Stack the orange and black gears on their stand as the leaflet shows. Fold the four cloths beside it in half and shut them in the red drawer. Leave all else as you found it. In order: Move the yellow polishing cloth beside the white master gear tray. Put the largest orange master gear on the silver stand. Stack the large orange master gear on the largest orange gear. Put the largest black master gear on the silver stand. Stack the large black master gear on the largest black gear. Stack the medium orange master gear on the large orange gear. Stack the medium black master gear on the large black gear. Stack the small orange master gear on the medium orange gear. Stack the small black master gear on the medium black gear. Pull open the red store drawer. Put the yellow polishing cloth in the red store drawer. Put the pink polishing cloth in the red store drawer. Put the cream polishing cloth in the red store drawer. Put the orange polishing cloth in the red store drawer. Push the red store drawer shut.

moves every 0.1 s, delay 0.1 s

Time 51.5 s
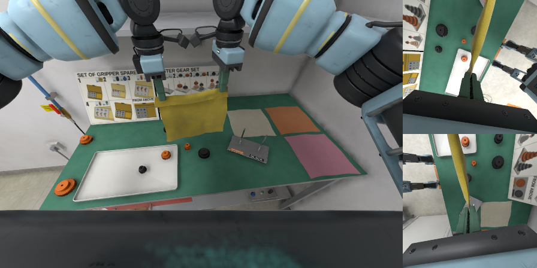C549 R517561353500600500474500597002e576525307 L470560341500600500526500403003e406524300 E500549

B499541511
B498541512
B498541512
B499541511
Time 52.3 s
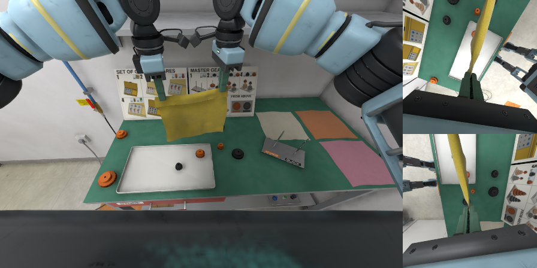C549 R517561353500600500474500597002e576525306 L470560341500600500526500403003e406524300 E500549

B499538510
B499537510
B499537510
B499536510
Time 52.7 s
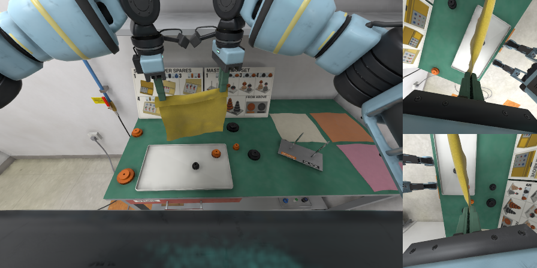C549 R517561353500600500474500597002e576525307 L470560341500600500526500403003e406524300 E500549

B499534510
B499533509
B499532509
B499530508
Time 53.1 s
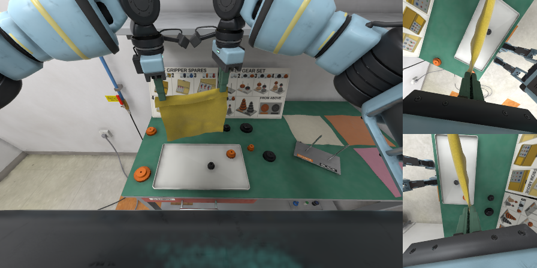C549 R517561353500600500474500597002e576525307 L470560341500600500526500403003e406524300 E500549

B499529508
B499528507
B499526507
B500524507
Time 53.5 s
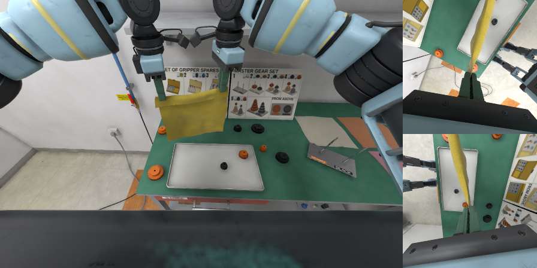C549 R517561353500600500474500597002e576525307 L470560341500600500526500403003e406524300 E500549

B500522506
B500520506
B499519505
B499517505
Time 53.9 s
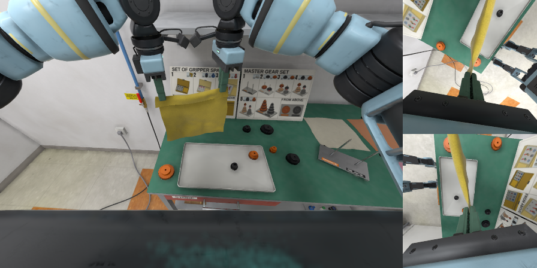C549 R517561353500600500474500597002e576525306 L470560341500600500526500403003e406524300 E500549

B500515504
B500513504
B500511503
B500509502
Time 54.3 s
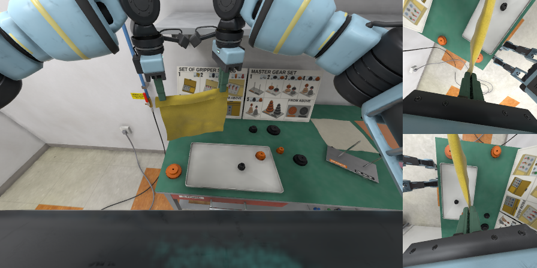C549 R517561353500600500474500597002e576525307 L470559341500600500526500403003e406524300 E500549

B500506501
B500504501
B500503501
hold
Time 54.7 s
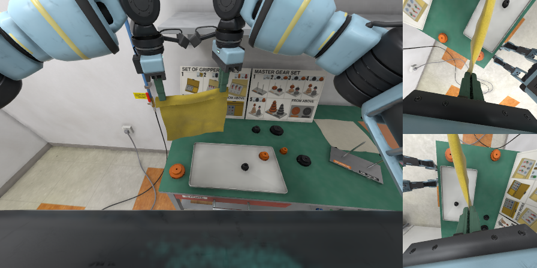C549 R517561353500600500474500597002e576525307 L470559341500600500526500403003e406524300 E500549

hold
hold
hold
hold
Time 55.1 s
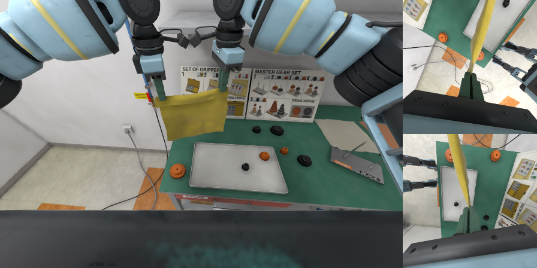C549 R517561353500600500474500597002e576525307 L470560341500600500526500403003e406524300 E500549

hold
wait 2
R502502501500501500500 L502502502500501500500
R504505502 L504505504
R507509503500502500500 L507509508500502500500
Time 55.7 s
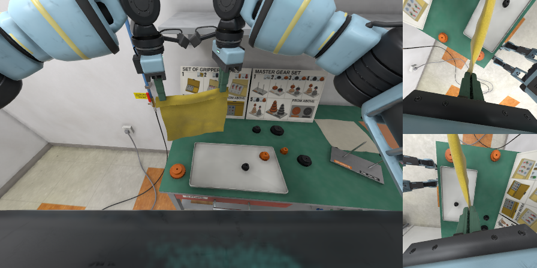C549 R517561353500600500474500597002e576525307 L470560341500600500525500403003e407524301 E500549

R510512505500504500500 L509512511500504500500
R513515506500505500500 L512516513500505500500
R515517507500506500500 L514517515500505500500
R516518507500506500500 L515518516500506500500
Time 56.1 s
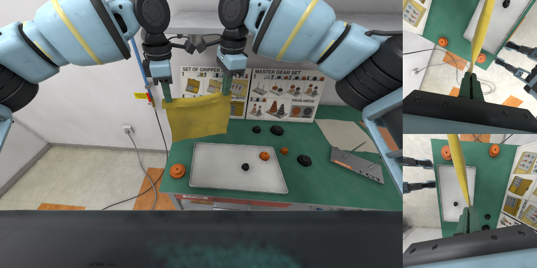C549 R521566355500600500479500598002e579528307 L474565345500600500520500402003e411527303 E500549

R516519507500506500500 L515519517501506500500
R515519507500506500500 L515519517501506500500
R515518507500506500500 L515518516500506500500
R515518507500505500500 L515518516500506500500
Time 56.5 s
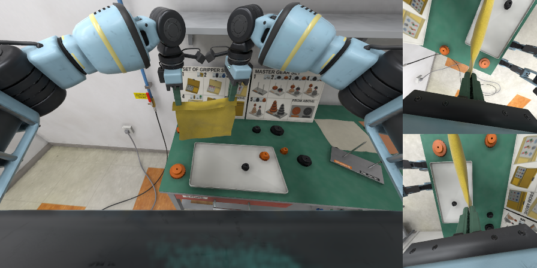C549 R528574358500600500488500599002e584532307 L480573352500600500512500401003e419531306 E500549

R516518507500505500500 L515519516501505500500
R516518507500506500500 L515518517501505500500
R515517507501506500500e508505498 L515518516500506500500
R515518507501506500500e508505498 L514519516500506500500
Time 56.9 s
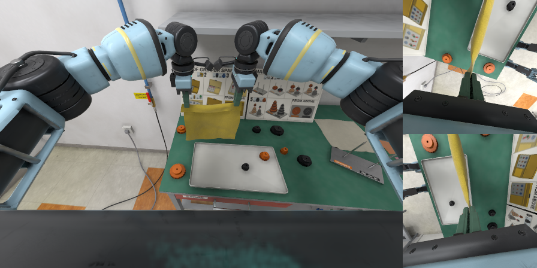C549 R534582361500600500497500600002e588537306 L487581359500600500503500400003e429535308 E500549

R515519506500506500500 L514519515501505499500
R512521504500505500500 L512521512501505500500
R510520502500504500500 L509520508501504500500
R506520499 L506520503
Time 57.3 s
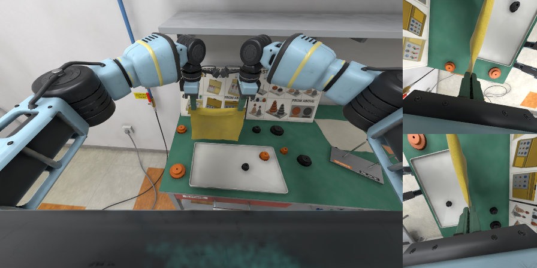C549 R540590363500600500505500600002e591540305 L492589366500600500495500400003e440540309 E500549

R503518497500501499500 L503518499500501500500
R501513496 L501514497e497504501
R500509497 L500509497e495501500
hold
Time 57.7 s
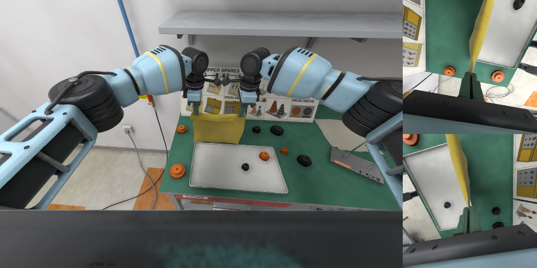C549 R542597362500600500507500600002e593544305 L494597366500600500493500400003e441543309 E500549

L500500500
hold
hold
hold
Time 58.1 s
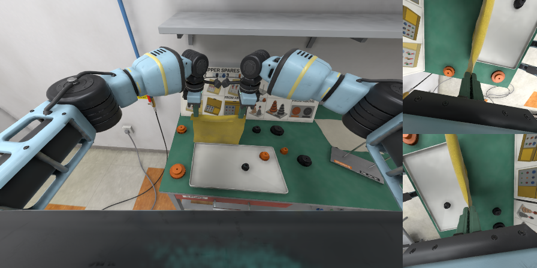C549 R542599362500600500507500600002e594544304 L494598365500600500493500400003e441543309 E500549

hold
hold
hold
hold
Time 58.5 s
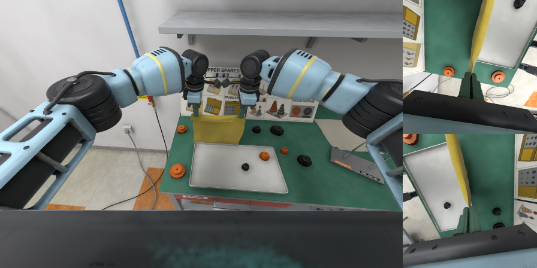C549 R542599362500600500507500600002e594544304 L494598365500600500493500400003e441543309 E500549

hold
hold
hold
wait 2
R500502497 L499501497
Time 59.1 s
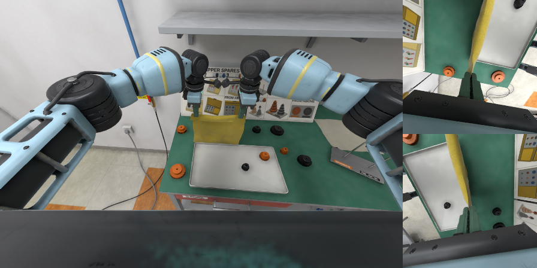C549 R542598362500600500507500600002e594544304 L494598365500600500493500400003e441543309 E500549

R499503494 L499502494
R499504490 L499503490
R499505486500500501500 L499504486
R499507483e511501495 L498506482
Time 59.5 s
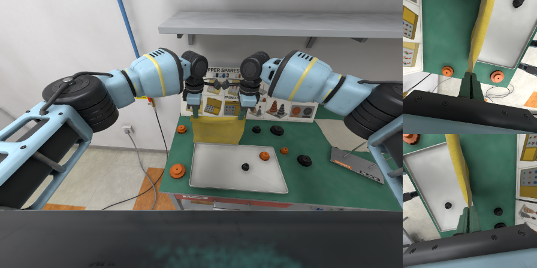C549 R542600360500600500507500600002e595545304 L494598363500600500493500400003e438544309 E500549

R498509481 L498508479500501499500
R498510480 L498509479
R498512480499500500500 L498512480
R499512481 L499512481499500500500
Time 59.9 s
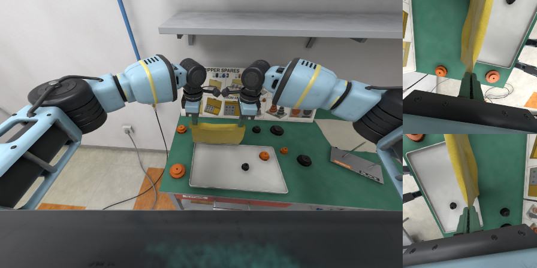C549 R541604352500600500507500600002e600546302 L493602355500600501492501400003e430545309 E500549

R499513482 L499513481
R499514482 L499513481
R498513482 L498513482e490503499
R498514482 L498513482
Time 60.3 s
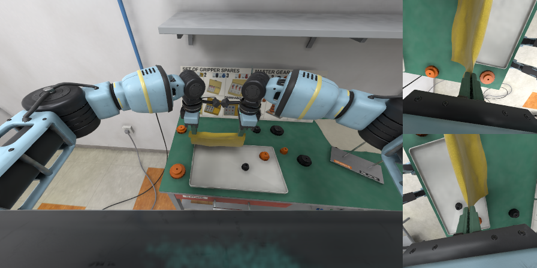C549 R541609344500600500507500600002e604549300 L493607347500600500492500400003e425549308 E500549

R498515482 L498514482
R499515483e506503496 L499515482
R499515483 L499515483
R498515484 L499516483
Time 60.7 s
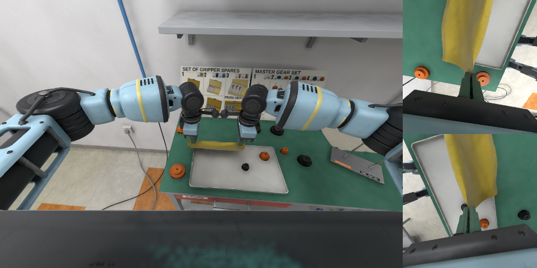C549 R540615336500600500507500600002e607552298 L492613339500600500492500400003e421550308 E500549

R499516483 L499516483
R499516484 L498516484
R498516484 L498516484
R498516484 L499516484
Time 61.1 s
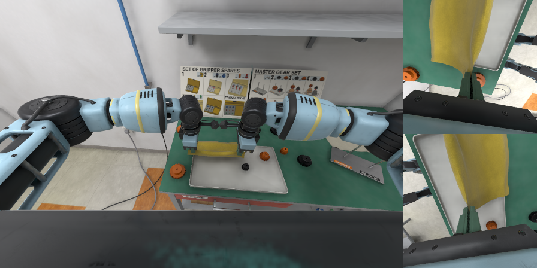C549 R539622329500600500507500600002e609555296 L491620332500600500492500400003e419554307 E500549

R499516484 L499516484
R499517485 L499516484
R499517485 L499516484e498506498
R499517485 L499517485e498506498
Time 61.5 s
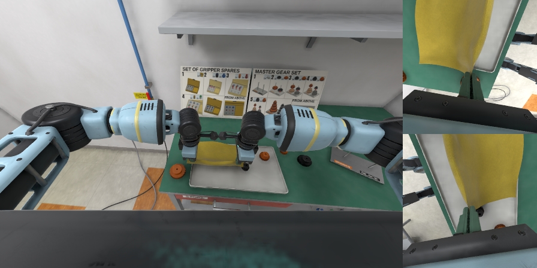C549 R539629322500600500507500600002e610559295 L491627326500600500492500400003e417558306 E500549

R499517485 L499517485e498508498
R499518486 L498518485
R499517487 L499518486
R499518489 L499518489
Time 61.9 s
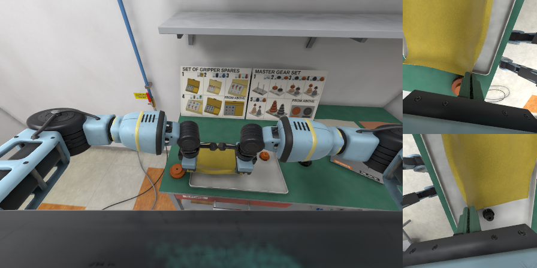C549 R538636316500600499507501600002e610563294 L491635319500600500492500400003e416562305 E500549

R499519492 L500518492
R499518495 L500517495
R500516499 L500514498
R500512501 L500510501
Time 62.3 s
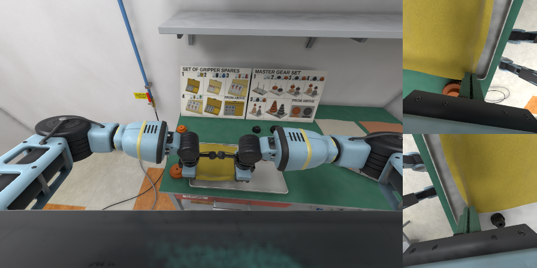C549 R538644312500600499507501600002e610567293 L490642316500600500492500400003e416566304 E500549

R500508501 L500507502
hold
hold
hold
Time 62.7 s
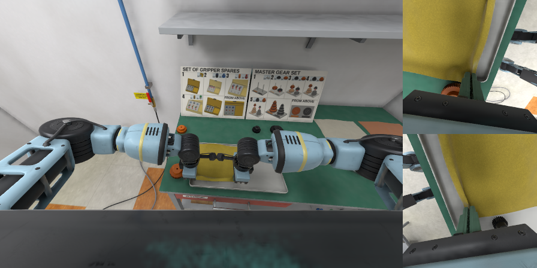C549 R538647313500600500507500600003e609569293 L491644317500600501492501400003e417568304 E500549

hold
hold
hold
R500498501500500500508 L499504501499500500508
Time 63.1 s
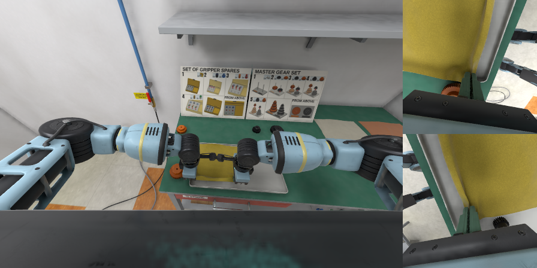C549 R538648312500600499507501600002e609569293 L491644316500600500492500400003e417567304 E500549

R500496501500500500527 L499502501499500500527
R500491501e501492502 L499497500
R500486502501501500522 L499491499500500499519
R500481504 L498484501
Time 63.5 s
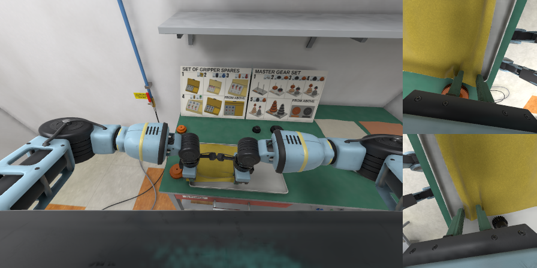C549 R538646312500600499507501600029e609568293 L490644316500600499492499400030e417567304 E500549

R499479506500502499505 L496482503500499500506
R498478511499503499500 L494484504
R498479515499504500503 L492487506500500500504
R497480519500505500500 L490488507e491489500
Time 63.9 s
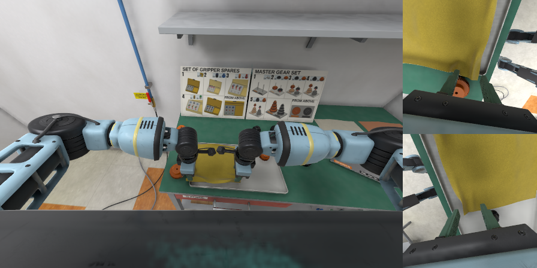C549 R538638315500600500510500599048e609564294 L489637317500600500493500400049e414564304 E500549

R497481520500505500503 L489488507500500500504
R497481521500505500500 L489489507
R497481520500506500500 L489490507
R497483519500505500500 L490491506
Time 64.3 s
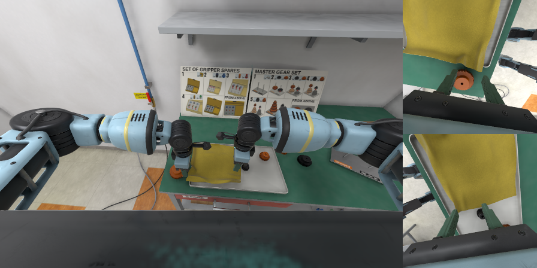C549 R536629324500600500518500598054e607560296 L484632320500600500493500400057e410559303 E500549

R498486516500504500503 L491492505500500500504
R498490511500503500500 L494494504
R499493507 L496496503
R500497504500501500500
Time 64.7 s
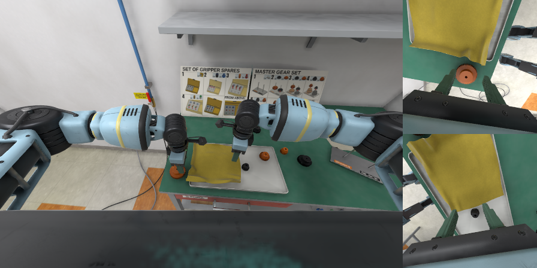C549 R535622330500600500524500597057e605557298 L481628322501600500493500400061e407557303 E500549

hold
hold
hold
L498502500
L496505500
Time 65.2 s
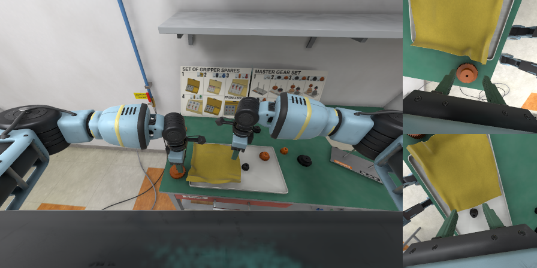C549 R535622331500600500525500597057e604556299 L480628322500600500493500400061e406557303 E500549

L493509501
L491513501
L489516502
L487518502
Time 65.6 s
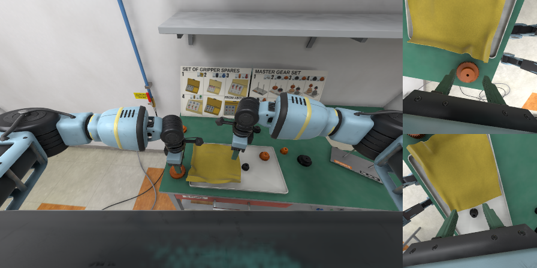C549 R535622331500600500525500597057e604557299 L477631323500600500493500400061e404559301 E500549

L489519502
L492521501500500501503
L494519501
L497517500e501505499
